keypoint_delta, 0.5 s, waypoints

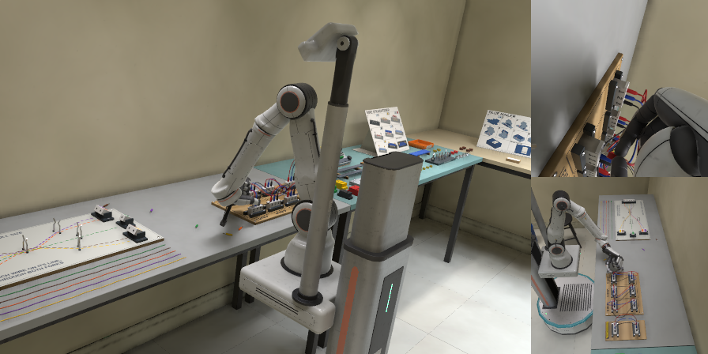R 40 711 1901, 74 36 56, -61 0 80, 0, tips 24 54 155, 26 76 157, 10 64 89, -14 61 80, -32 60 72. Base. Camera 785, 4 31 95, 99 -12 0

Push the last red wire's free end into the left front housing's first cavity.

R498509496t504520489i504481488m500500500r500500499l501500500 B500500500
